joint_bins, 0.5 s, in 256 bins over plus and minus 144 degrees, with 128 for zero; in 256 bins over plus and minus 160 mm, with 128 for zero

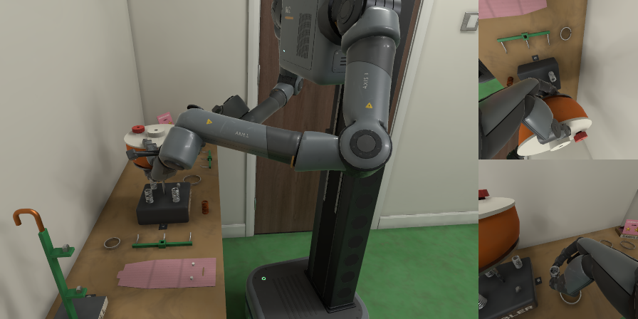R joints -18 26 -44 114 -40 -57 120, 436 -121 129, 43 40 -81, 67 -74 -1, 7, tips 16 30 123, 25 61 124, 6 45 63, -13 42 57. L joints 11 38 -26 106 82 -54 131, 555 61 230, 32 -94 10, 2 11 99, 69, tips 17 -15 123, 28 -100 124, 6 -101 124, -18 -102 121. Torso joints 802. Base. Camera 505 837 579, -22 -87 -44, -97 25 0

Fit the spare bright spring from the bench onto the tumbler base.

132 123 125 121 125 130 131 0 128 128 128 128 128 128 128 128 128 128 128 128 128 128 128 128 128 128 128 144 128 128 128 128 128 128 128 128 128 128 128 128 128 128 128 128
